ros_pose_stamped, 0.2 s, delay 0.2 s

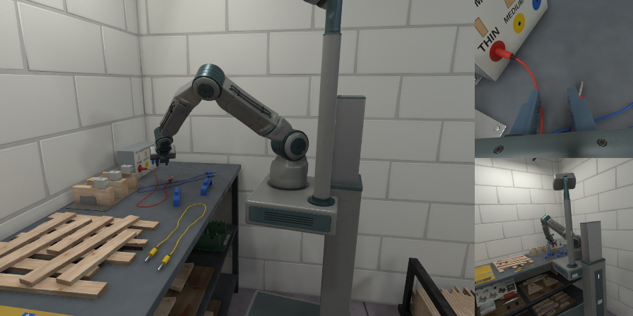R 664 -54 99, 45 -57 -69, -79 -62 0, 32. Base. Camera -122 1143 467, 32 -92 -24, -95 -32 0
pose: {position: {x: 0.6641, y: -0.0539, z: 0.0991}, orientation: {x: 0.826, y: -0.403, z: 0.355, w: 0.172}}
gripper: {position: 0.0315}
base: {forward: 0.0000, left: 0.0000, turn_left: 0.000}

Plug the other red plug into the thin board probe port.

pose: {position: {x: 0.6340, y: -0.0403, z: 0.0639}, orientation: {x: 0.744, y: -0.543, z: 0.315, w: 0.230}}
base: {forward: 0.0001, left: 0.0000, turn_left: 0.000}
